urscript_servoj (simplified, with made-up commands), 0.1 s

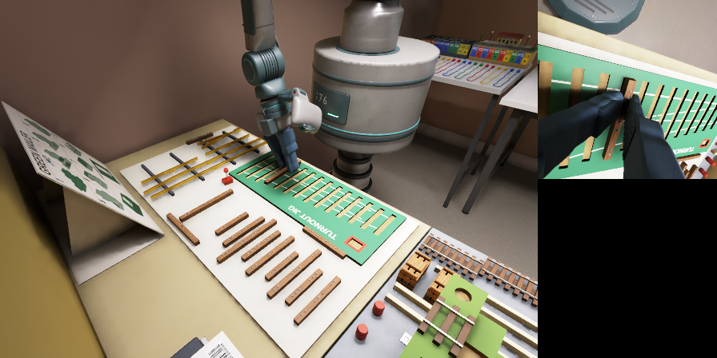R joints -1 52 133 92 21 -101, 366 97 707, -8 36 -93, -14 92 37, 8. Torso joints 172. Base. Camera 744 575 1126, -43 -67 -60, -83 56 -2
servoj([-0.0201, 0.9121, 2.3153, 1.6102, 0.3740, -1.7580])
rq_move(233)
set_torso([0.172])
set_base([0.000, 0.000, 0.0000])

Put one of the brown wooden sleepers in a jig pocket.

servoj([-0.0204, 0.9117, 2.3134, 1.6074, 0.3736, -1.7531])
rq_move(239)
set_base([0.000, 0.000, -0.0001])
